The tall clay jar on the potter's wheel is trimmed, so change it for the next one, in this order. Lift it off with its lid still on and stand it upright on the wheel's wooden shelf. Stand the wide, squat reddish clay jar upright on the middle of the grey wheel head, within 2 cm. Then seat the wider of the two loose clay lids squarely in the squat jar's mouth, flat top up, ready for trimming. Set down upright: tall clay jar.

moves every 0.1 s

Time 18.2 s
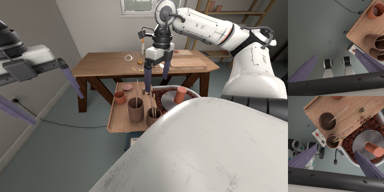C544 R513573344500600500566500575128e584526333 L427562299500600500566500575128e408506227

hold
R504499504501502501500
R510499510503506503500
R517498517505510505500
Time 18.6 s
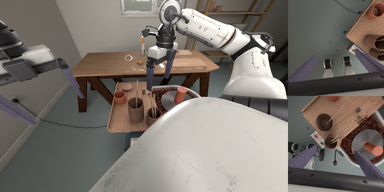C544 R516572347497600503570500571128e586529333 L427562299500600500566500575128e408506227

R523497524506514506500
R527498527507515506500e515531487
R528498529508515505500e517525484
R530499529509516504500e517519482
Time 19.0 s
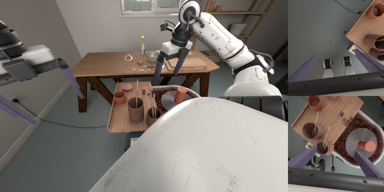C544 R527571359489598515585501553128e593543327 L427562299500600500566500575128e407506227

R531500530509516504500e515517482
R533501531510516504500e515514480
R533501531510516503500e518508478
R534502531510516503500e518502477
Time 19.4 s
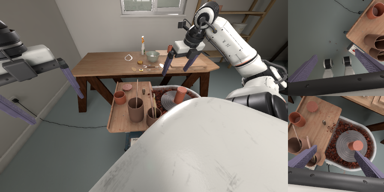C544 R542571373489594532595501531128e600549318 L427562299500600500566500575128e407506227

R536503532510515502500e516502477
R537504533511515501500e513503479
R538506533511516501500e510505482
R539507532511515501500e508509483
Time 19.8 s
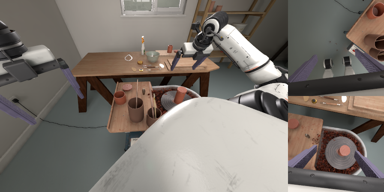C544 R559574387496588548600500507128e606551309 L427562299500600500566500575128e408506227

R538507531510514500500e506508486
R534508527509513500500e504507489
R528508523507510499500e503504493
R518505515505506499500
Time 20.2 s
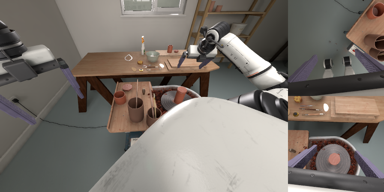C544 R573577398506582557600500490128e608553304 L427562299500600500566500575128e407506227

hold
hold
R500500500
hold
R500502500 L500502500
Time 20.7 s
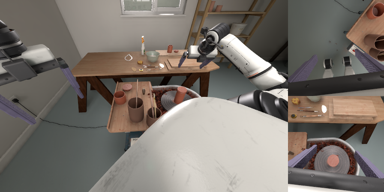C544 R573577399506581559599500489128e609553304 L427562299500600500566500575128e408506227

R500506500e499507500 L500506500e500506500
R500512500e499514501 L500512500e500512500
R500518500e500518500 L500518500e500518500
R500523500e500520499 L500522500e499521500
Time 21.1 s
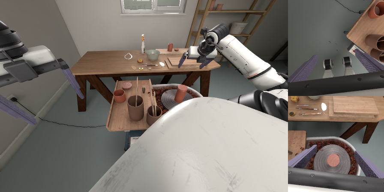C544 R573578399507581558599500489128e608553303 L427563299500600500566500575128e407505227

R500524500e501520498 L500524500e499522500
R500522500e501520499 L500523500e499521500
R500520500e500520500 L500521500e500520500
R499520500e500520500 L500520500e500520500
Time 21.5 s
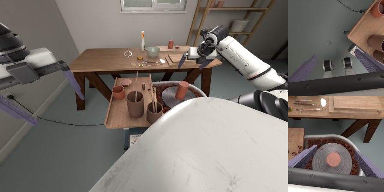C544 R573579399507581559599500489128e609553303 L427564299500600500566500575128e407506227

R499521500e500520500 L500520500e500520500
R500520500e500520500 L500520500e500520500
R500518500e500520501 L500519500e500519500
R500519500e500519500 L500519500e500519500
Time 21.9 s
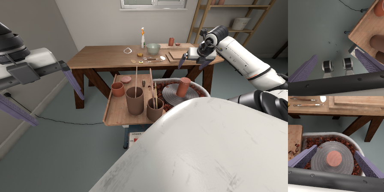C544 R573579399507581559599500489128e609553303 L427564299500600500566500575128e407506227

R500519500e500518500 L500519500e500519500
R500519500e500519500 L500519500e500519500
R500518500e500519501 L500518500e500519500
R500518500e500519501 L500518500e500519500
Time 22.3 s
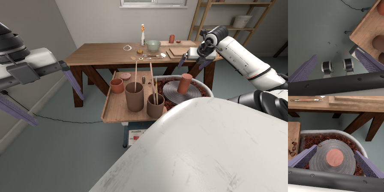C544 R573579399507581559599500489128e609553303 L427564299500600500566500575128e407506227

R500519500e500519501 L500519500e500519500
R500519500e500520500 L500519500e500519500
R500516500e500519501 L500516500e501518500
R500511500e499517502 L500511500e502515500
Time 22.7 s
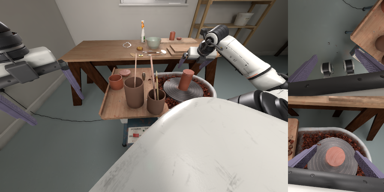C544 R573578399506581559599500489128e609553303 L427563299500600500566500575128e407506227

R500505500 L500505500
hold
hold
hold
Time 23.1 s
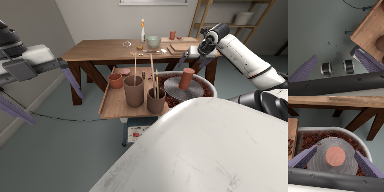C544 R573577399506581559599500489128e608554304 L427562299500600500566500575128e408506227

hold
R501511500
R501522500500501500500
R501526500e502506492
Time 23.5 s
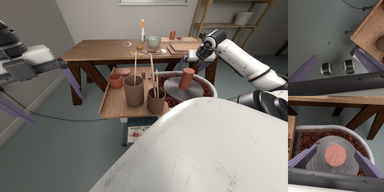C544 R574583399507581558599500488128e609554302 L427562299500600500566500575128e407506227

R501525500e502507492
R501525500e502505493
R500525500e502504493
R500524500e501503495
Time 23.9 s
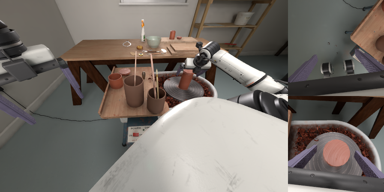C544 R574594399507581559599500489128e610556299 L427562299500600500566500575128e408506227

R501524500e501503495
R501522501e501503496
R500516501
R500509500
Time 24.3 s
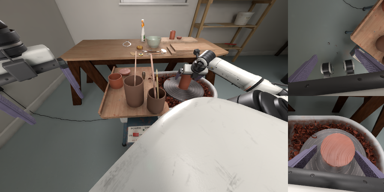C544 R574602399507581558599500489128e610557298 L427562299500600500566500575128e408506227

hold
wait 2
R500500500500500500460
R500500500500500500460
R500500500500500500460
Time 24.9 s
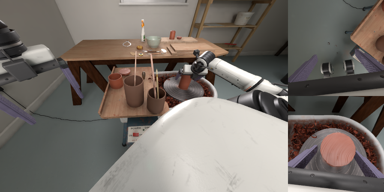C544 R574603399507581559599500489113e610557297 L427562299500600500566500575128e408506227

R500500500500500500460
R500500500500500500474
hold
hold
hold
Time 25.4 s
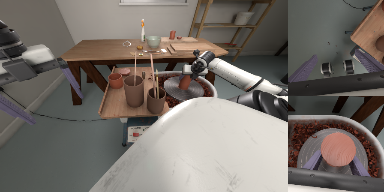C544 R574603399507581559599500489072e610557297 L427562299500600500566500575128e408506227

R501497500
R501493500
R500486500
R499479500e499499503
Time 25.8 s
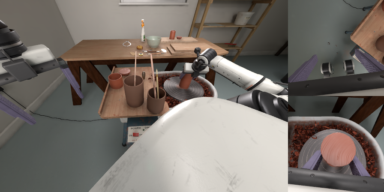C544 R574599399507581558599500488072e610556298 L427562299500600500566500575128e408506227

R499476500e498499505
R499478500e498499505
R499485500e499498503
R500493500
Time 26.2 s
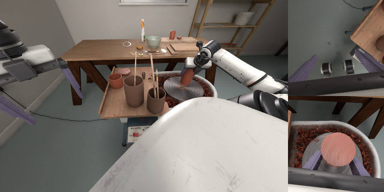C544 R574592399507581558599500489072e610556299 L427562299500600500566500575128e408507227

hold
hold
hold
R498486501
R495473503500499500500
